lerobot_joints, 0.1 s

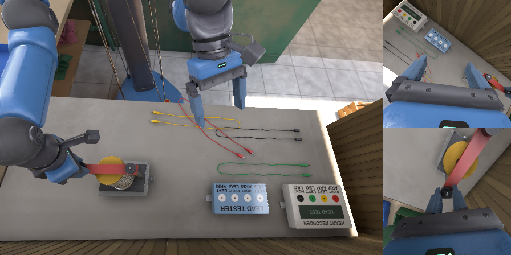R joints 1 45 59 0 -104 67, 680 -222 262, 1 0 -100, 92 39 0, 27. L joints -12 35 101 -13 -102 -164, 685 140 425, 58 10 -81, 18 -98 1, 94. Torso joints 833. Camera 835 -9 780, -33 20 -92, 29 95 10
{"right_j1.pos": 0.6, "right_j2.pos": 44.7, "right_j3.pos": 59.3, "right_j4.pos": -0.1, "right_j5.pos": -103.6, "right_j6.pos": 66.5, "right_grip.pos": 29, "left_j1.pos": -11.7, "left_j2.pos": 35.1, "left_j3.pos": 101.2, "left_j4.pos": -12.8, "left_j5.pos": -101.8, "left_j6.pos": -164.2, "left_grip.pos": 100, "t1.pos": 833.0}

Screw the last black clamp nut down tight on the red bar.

{"right_j1.pos": 0.7, "right_j2.pos": 44.6, "right_j3.pos": 59.5, "right_j4.pos": -0.2, "right_j5.pos": -103.8, "right_j6.pos": 74.2, "right_grip.pos": 1, "left_j1.pos": -11.8, "left_j2.pos": 35.1, "left_j3.pos": 101.3, "left_j4.pos": -12.9, "left_j5.pos": -101.8, "left_j6.pos": -164.2, "left_grip.pos": 100, "t1.pos": 833.1}
